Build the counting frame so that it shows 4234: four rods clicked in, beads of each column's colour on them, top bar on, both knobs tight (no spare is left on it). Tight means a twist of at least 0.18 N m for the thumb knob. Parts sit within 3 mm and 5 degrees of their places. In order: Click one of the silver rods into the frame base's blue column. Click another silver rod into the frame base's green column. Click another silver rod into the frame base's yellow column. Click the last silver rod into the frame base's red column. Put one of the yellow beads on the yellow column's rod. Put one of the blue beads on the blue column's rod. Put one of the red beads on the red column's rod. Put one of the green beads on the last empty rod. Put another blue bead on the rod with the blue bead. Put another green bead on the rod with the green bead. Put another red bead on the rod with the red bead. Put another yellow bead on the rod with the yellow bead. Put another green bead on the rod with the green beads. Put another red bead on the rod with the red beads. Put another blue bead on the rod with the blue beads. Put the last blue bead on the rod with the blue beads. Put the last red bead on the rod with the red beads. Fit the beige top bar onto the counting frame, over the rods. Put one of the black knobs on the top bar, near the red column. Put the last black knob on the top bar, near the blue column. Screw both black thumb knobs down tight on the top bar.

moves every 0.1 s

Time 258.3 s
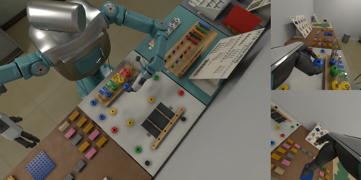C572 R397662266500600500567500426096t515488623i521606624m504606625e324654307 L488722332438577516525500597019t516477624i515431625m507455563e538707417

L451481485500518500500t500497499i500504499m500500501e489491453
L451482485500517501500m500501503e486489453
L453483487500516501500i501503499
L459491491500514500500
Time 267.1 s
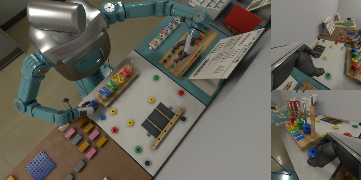C572 R434758315513577563598499480028t515517624i515576625m506543574e338740311 L556699369443582493488500599028t515483624i515423625m506456574e540691444

hold
hold
Rt500504500i500496500
Ri500496500
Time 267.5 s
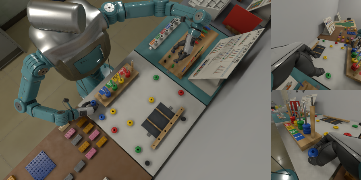C572 R434758315513577563598499480021t515522624i515572625m506543574e338740311 L556699369443582493488500599028t515483624i515423625m506456574e540691444

Rt500503500i500496500
Rt500502500i500497500
Rt500506499i501494499m500500497
Rt500509498i501490498
Rm500500497
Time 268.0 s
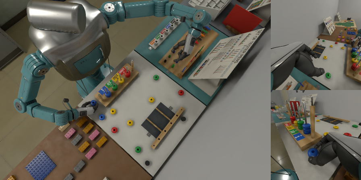C572 R434758315513577563598499480019t515523624i515570625m506543573e338740311 L556699369443582493488500599028t515483624i515423625m506456574e540691444

R500497501t501511498i501489498m500500497
R500490500m500500497
R501480499501499501500m500500497
R502471499m500500497e509495486
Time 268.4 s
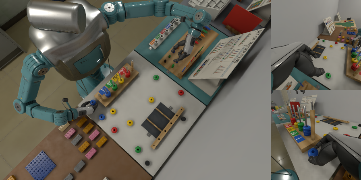C572 R434754315513577563598500480018t515524624i515570626m506543569e338739309 L556699369443582493488500599028t515483624i515423625m506456574e540691444

R507462497500498500500
R513455495500496500500t501510498m500500497
R517452492500494500500
R519451490501493500500m500500497
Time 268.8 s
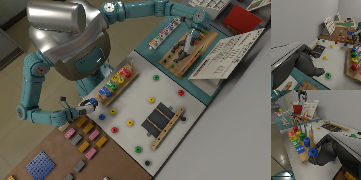C572 R439736313509577563599501486018t515524624i515570626m506543565e349735297 L556699369443582493488500599028t515483624i515423625m506456574e540691444

R522451491501491500500
R524452491500490500500
R526455492500488499500m500502499
R527461495500485499500
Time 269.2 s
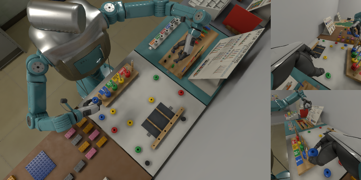C572 R448716309499576565600501501018t515524624i515570626m506544563e370726284 L556699369443582493488500599028t515483624i515423625m506456574e540691444

R526471499500482499500
R524481502500482499500
R522489504500482500500
R520494506500482500500e535483500
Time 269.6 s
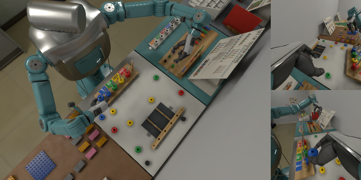C572 R458707309482576562596500527019t515524624i515570626m506545563e391719281 L556699369443582493488500599028t515483624i515423625m506456574e540691444

R518498507500481499500e528481500
R516501508500482499500e525481501
R514503510500482500500e524483502
R511504513500482500500e523484503
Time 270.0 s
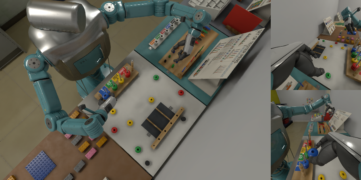C572 R463707312468576556587500550019t515524624i515570626m506545563e403711282 L556699369443582493488500599028t515483624i515423625m506456574e540691444

R506506518499482500500e518487503
R499509523499483499500e511490502
R492513526500485500500e502495500
R488516525500489500500e496503499
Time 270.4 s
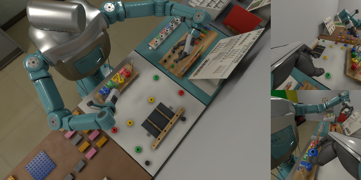C572 R464711321453577544569500572019t515524624i515570626m506545563e408706283 L556699369443582493488500599028t515483624i515423625m506456574e540691444

R488517519500493500500e494510500
R491515512e494511500
R494509506501499500500e495507500
R497504502
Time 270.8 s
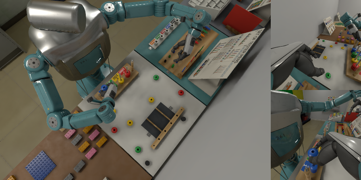C572 R460716327450577541564500577019t515524624i515570626m506545563e405710283 L556699369443582493488500599028t515483624i515423625m506456574e540691444

hold
hold
R501504500
R502509500
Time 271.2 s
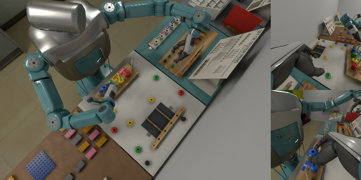C572 R459718327450576541564500577019t515524624i515570626m506545563e405711283 L556699369443582493488500599028t515483624i515423625m506456574e540691444

R502515500
R501519500
R500526500
R500532500
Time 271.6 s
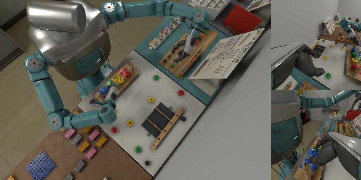C572 R460725327450576542564500577019t515524624i515570626m506545563e404715284 L556699369443582493488500599028t515483624i515423625m506456574e540691444

R500532500
R500528500
R500522500
R500515500
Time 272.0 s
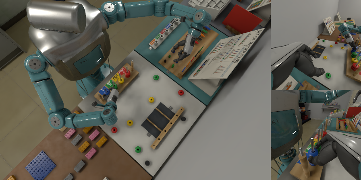C572 R460738327450576542564500577019t515524624i515570626m506545563e402720286 L556699369443582493488500599028t515483624i515423625m506456574e540691444

R500507500
R500502500
hold
hold
Rt501505499i500495499 L502501497500497500500
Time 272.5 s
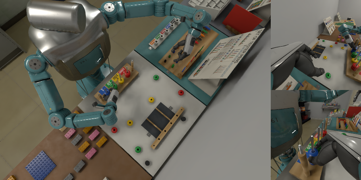C572 R460739327450576542564500577019t515524624i515570626m506545563e401721286 L556699368443582493487500599028t515483624i515423625m506456574e540691444

R501499499t499500500i500499500 L503502494499495500500
Rt500499500i500501500 L505503490499492500500
Rt500499500i500502500 L507504487499489500500
Rt500498500i500502500 L509506484500485501500
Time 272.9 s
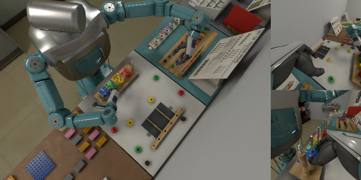C572 R460739327450576542564500577022t515522624i515572626m506545563e402721286 L559700363444582484474501597028t515483624i515423625m506456574e540691445

R501499499t500497500i500503500 L510506481499483501500
R504496497t500495500i500505500m500499504 L511506480499482500500
R508493494m500498507 L511506480499481500500
R514487489m500498507 L510507480499481500500e499500504
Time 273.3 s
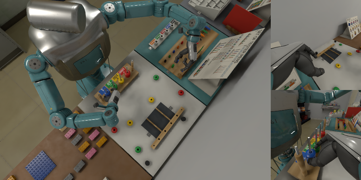C572 R462737325450576542564500577028t515517624i515576626m506544568e403720286 L563703354450581469449501586028t515483624i515423625m506456574e540693446

R518482483m500500507 L510507480499481501500e500498502
R518477475499503500500m500500505 L511506481499481500500
R513476467499507500500 L510506481499482500500
R498477462499512499500e488480487 L509507480499482500500
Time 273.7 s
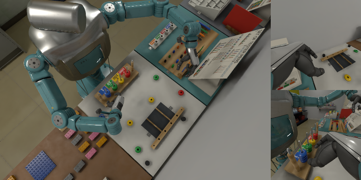C572 R469729316452576543568500574028t515517624i515577626m506543573e410712285 L568705347458580458430501572028t515483624i515423625m506456574e540692446

R484479461498516499500 L509508480499481500500
R476481461498517499500 L509509482499481500500
R475483463499518500500 L509511484499481501500
R475483464499518500500m500500501 L509515486499482501500
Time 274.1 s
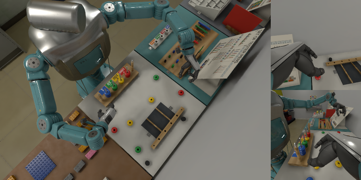C572 R460719298467578553585501552028t515517624i515577626m506543574e395708279 L573710338472579446412501547028t515483624i515423625m506456574e540693442

R475483464498518500500 L508518488499482500500
R475483464498518500500 L507522492498481500500
R475483464499518499500 L507526496498481500500
R475483465499517499500 L505535503499481501500
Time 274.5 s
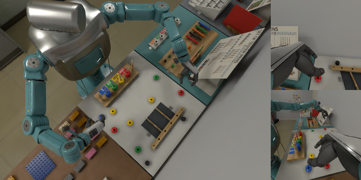C572 R450712282483579558596501527028t515517624i515577626m506543574e380704276 L576720335487578439402501522028t515483624i515423625m506456574e540697440

R475484465498517500500 L504542509499482501500
R475483465498518500500e470486499 L503546513498482501500
R475483465499518500500e472486500 L503547513498484501500
R475483465499517500500e476487501 L502542508499488500500e497514500
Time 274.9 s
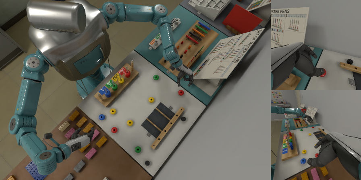C572 R441706269496581559600501505028t515517624i515577626m506543574e367699275 L578737339500576436400500500028t515483624i515423625m506456574e539704442

R477484466498516499500 L501536502500493500500
R479486471498514499500 L500526499
R483489476499512500500 L500517498
R488492483499509500500 L500508499
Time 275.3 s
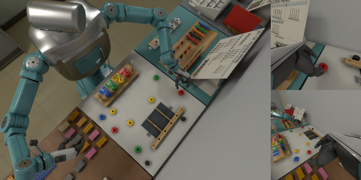C572 R432700257509582557599500484028t515517624i515577626m506543574e360695276 L578748339504576436400500494028t515483624i515423625m506456574e538708441

R492494488499506500500
R496497494 L500500500
hold
hold
hold
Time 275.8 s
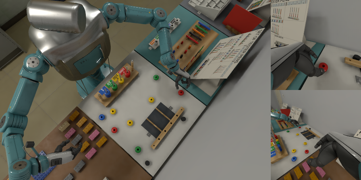C572 R430699253512582556598500478028t515517624i515577626m506543574e359694276 L578749339504576436400500494028t515483624i515423625m506456574e538709441

hold
L500505497
L500511493
R500500500 L500517490
L500518489
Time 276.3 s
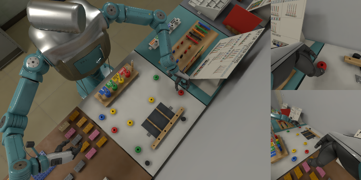C572 R430699254512582556598500479028t515517624i515577626m506543574e359694276 L578753337504576436400500494028t515483624i515423625m506456574e538711438

L500516490
L500512493
L500506496
hold
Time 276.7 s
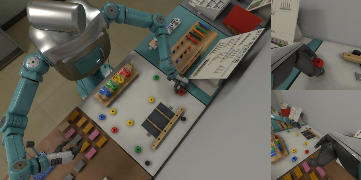C572 R430698254512582556598500479028t515517624i515577626m506543574e359694276 L578758333504576436400500494028t516483624i515423625m506456574e537714434

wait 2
Lt500495500i500504500
hold
Li500504500
Lt499495500i500504500
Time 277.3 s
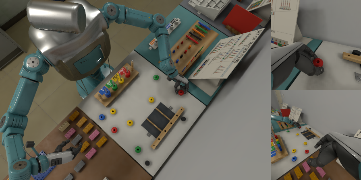C572 R430698254512582556598500479028t515517624i515577626m506543574e359694276 L578758333504576436400500494023t516479625i515427625m506456574e537714434

Li500504500
Lt499500500i500499500
Lt499497499i500503500
Lt500493498i501507499m500500497
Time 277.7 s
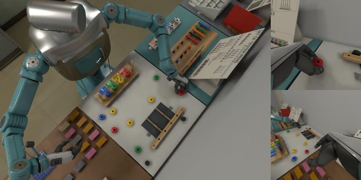C572 R430698254512582556598500479028t515517624i515577626m506543574e359694276 L578758333504576436400500494021t516478625i515427625m507456574e537714434

Lt500490498i501510498
Lm500500497
L500496500t500493499i500507499m500500497
L500489500t500496500i500504500m500500497
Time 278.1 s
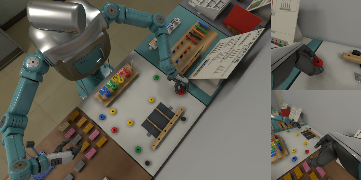C572 R430699254512582556598500479028t515517624i515577626m506543574e359694276 L578757333504577436400500494019t516477624i515429625m507456570e537714434

L499479501500501500500m500500497
L495471502500504500500m500500497e505483508
L488470504500509500500
L481477507500514500500t500495499
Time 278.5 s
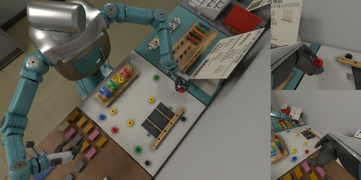C572 R430698254512582556598500479028t515517624i515577626m506543574e359694276 L575746335499577436400500503020t516477625i515429626m507456567e539708438

L476484508500518501500
L475487508500519501500t501494499i501505499
L476489507500520500500t501493498i501507498m500500499
L476490507500520500500t501492498i501508498m500499498
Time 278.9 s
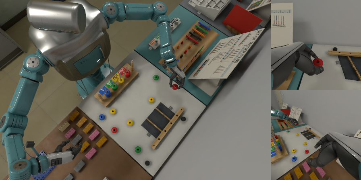C572 R430698254512582556598500479028t515517624i515577626m506543574e359694276 L565741338483577438404500527019t516477624i515429625m507456566e538703447

L477490507500520501500t500494499i500506499
L478490507500519501500t500495499i500505499
L479490506500519500500t500494499i501506499
L479491506500520500500t500495499i501505499
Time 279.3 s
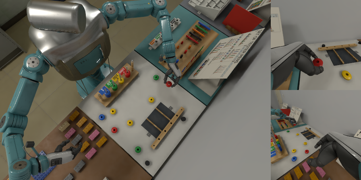C572 R430698254512582556598500479028t515517624i515577626m506543574e359694276 L555737341466577445415500552020t516477624i515429625m507455564e537699452

L480491505500520500500t500494499i501506499
L480491505500519501500t500492499i500507499
L480490505500519501500t500494499m500500499
L480491505500520500500t500495499i500505499
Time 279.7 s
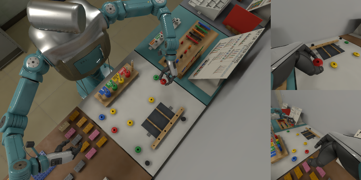C572 R430698254512582556598500479028t515517624i515577626m506543574e359694276 L544733344451577459435500576020t516477624i515429625m507455564e537698454

L480492505500520500500t500496499i501504499m500500501
L479491504500520500500m500501502
L479491504500520500500e502498493
L480491505500520501500m500501502
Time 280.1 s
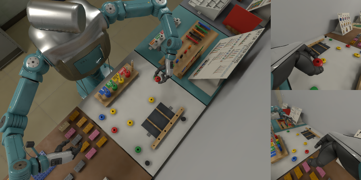C572 R430698254512582556598500479028t515517624i515577626m506543574e359694276 L536729346442577472457500590020t516477624i515429625m507456565e538698452

L480491505500519501500
L480492504500519500500
L479492504500520500500
L479491504500520500500
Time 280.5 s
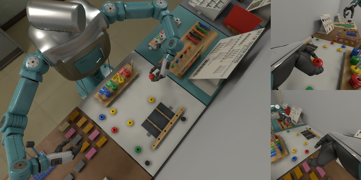C572 R430699254512582556598500479028t515517624i515577626m506543574e359694276 L526725349436577492488500599019t516477624i515429625m507456567e539698447

L479491504500519500500
L478491505500519500500
L477491505500519500500
L477490505500519500500
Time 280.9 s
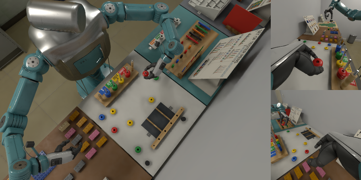C572 R430698254512582556598500479028t515517624i515577626m506543574e359694276 L517721352437577510516501599019t516477624i515429625m507456567e540699441

L477490505501519501500
L476490505501519501500e502498481
L475490505500520500500e502496480
L473489505500520500500
